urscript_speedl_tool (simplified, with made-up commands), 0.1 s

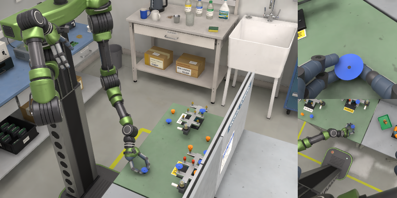R -369 680 1213, 39 92 5, 1 5 -100, 126, tips 0 -75 146, 12 74 147, -12 74 147. L -71 1413 1203, 60 55 -59, -79 26 -56, 21, tips 0 21 146, 12 -20 148, -12 -15 147. Base. Camera 2285, -2 61 80, 100 3 0

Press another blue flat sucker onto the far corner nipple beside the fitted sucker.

right: speedl(in_tool([0.000, 0.000, 0.000, 0.00, 0.00, 0.00]), a=5)
right: rq_move(0)
right: set_thumb([0.000, 0.000, 0.000])
right: set_index([0.000, 0.000, 0.000])
right: set_middle([0.000, 0.000, 0.000])
left: speedl(in_tool([0.000, 0.000, 0.000, 0.00, 0.00, 0.00]), a=5)
left: rq_move(220)
left: set_thumb([0.000, 0.000, 0.000])
left: set_index([0.000, 0.000, 0.000])
left: set_middle([0.000, 0.017, 0.000])
set_base([0.000, 0.000, 0.00])
